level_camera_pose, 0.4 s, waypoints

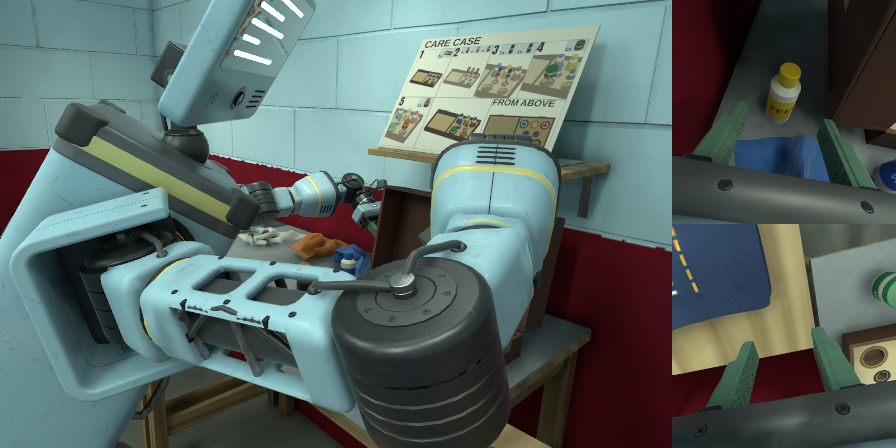R 185 275 541, 2 100 2, -67 0 74, 51. L 168 370 1287, 57 54 -62, -74 1 -67, 66. Base. Camera 477, 1 25 97, 100 -3 0
R546569385502600502433500574051 L542593572557554438426501433066 B500500500

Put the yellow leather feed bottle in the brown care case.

R545568381500600501433500574051 L544594570557554438426501433066
